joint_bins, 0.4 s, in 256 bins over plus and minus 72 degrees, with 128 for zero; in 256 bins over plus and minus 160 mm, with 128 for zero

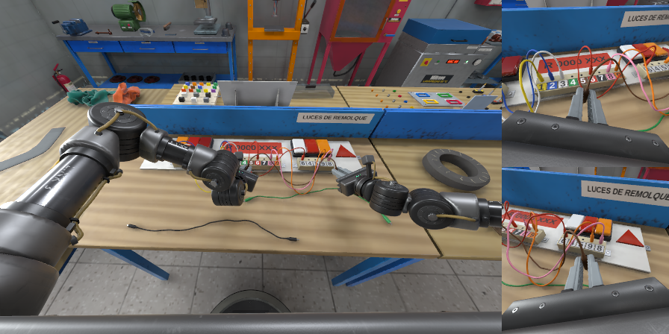R joints 74 67 -115 124 16 -45 -113, 553 -325 109, 85 18 -49, 32 -92 22, 10. L joints 86 8 -115 110 -55 -72 -26, 574 11 104, 84 -23 -49, -35 -92 -18, 10. Torso joints 747. Base. Head 0 49. Camera 127 0 620, 66 -1 -75, -1 -100 0

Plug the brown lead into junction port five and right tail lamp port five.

106 98 139 97 182 126 117 0 127 111 105 96 160 117 142 1 128 128 128 128 128 128
